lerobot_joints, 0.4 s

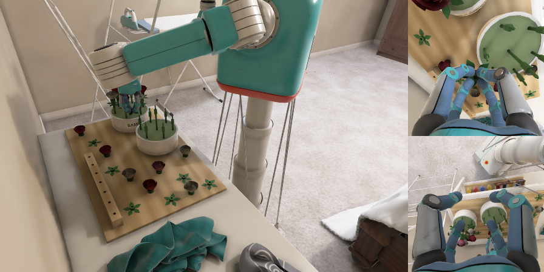R joints 83 45 -68 136 93 -92 17, 272 -118 372, 0 -1 -100, 0 100 -1, 60, tips 0 -37 123, 36 0 123, 0 36 123, -36 0 123. L joints 61 44 -74 96 -109 79 -43, 444 187 187, 0 0 -100, -30 -95 0, 10, tips 0 10 122, 12 0 123, 0 -13 121, -11 0 122. Torso joints 633. Base. Camera -129 948 723, 28 -77 -58, -93 -37 4
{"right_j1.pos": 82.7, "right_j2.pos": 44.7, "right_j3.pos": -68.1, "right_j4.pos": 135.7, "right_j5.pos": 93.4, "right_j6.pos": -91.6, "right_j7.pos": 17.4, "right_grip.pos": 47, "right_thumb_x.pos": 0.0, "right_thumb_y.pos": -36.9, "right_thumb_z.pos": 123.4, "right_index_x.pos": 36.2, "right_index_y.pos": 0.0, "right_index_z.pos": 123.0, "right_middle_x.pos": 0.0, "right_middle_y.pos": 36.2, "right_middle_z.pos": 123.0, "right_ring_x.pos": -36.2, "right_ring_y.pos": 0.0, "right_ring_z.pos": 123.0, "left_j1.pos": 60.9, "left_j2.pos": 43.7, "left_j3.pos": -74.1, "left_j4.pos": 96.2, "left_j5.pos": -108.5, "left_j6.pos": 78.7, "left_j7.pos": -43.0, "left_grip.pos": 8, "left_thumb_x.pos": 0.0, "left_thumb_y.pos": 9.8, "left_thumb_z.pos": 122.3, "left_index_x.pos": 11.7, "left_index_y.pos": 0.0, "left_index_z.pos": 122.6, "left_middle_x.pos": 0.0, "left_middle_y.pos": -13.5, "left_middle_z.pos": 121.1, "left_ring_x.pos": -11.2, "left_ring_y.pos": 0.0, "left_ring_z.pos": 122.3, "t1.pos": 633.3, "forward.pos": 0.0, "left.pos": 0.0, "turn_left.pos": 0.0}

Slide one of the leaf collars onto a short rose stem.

{"right_j1.pos": 82.8, "right_j2.pos": 44.6, "right_j3.pos": -68.1, "right_j4.pos": 135.7, "right_j5.pos": 93.5, "right_j6.pos": -91.6, "right_j7.pos": 17.5, "right_grip.pos": 47, "right_thumb_x.pos": 0.0, "right_thumb_y.pos": -37.0, "right_thumb_z.pos": 122.6, "right_index_x.pos": 36.6, "right_index_y.pos": 0.0, "right_index_z.pos": 123.0, "right_middle_x.pos": 0.0, "right_middle_y.pos": 36.6, "right_middle_z.pos": 123.0, "right_ring_x.pos": -36.6, "right_ring_y.pos": 0.0, "right_ring_z.pos": 123.0, "left_j1.pos": 63.2, "left_j2.pos": 33.4, "left_j3.pos": -75.6, "left_j4.pos": 94.4, "left_j5.pos": -110.6, "left_j6.pos": 81.1, "left_j7.pos": -34.4, "left_grip.pos": 0, "left_thumb_x.pos": 0.0, "left_thumb_y.pos": 0.4, "left_thumb_z.pos": 117.1, "left_index_x.pos": -3.8, "left_index_y.pos": 0.0, "left_index_z.pos": 113.7, "left_middle_x.pos": 0.0, "left_middle_y.pos": -2.8, "left_middle_z.pos": 115.4, "left_ring_x.pos": 4.2, "left_ring_y.pos": 0.0, "left_ring_z.pos": 113.1, "t1.pos": 633.3, "forward.pos": 0.1, "left.pos": 0.0, "turn_left.pos": 0.0}
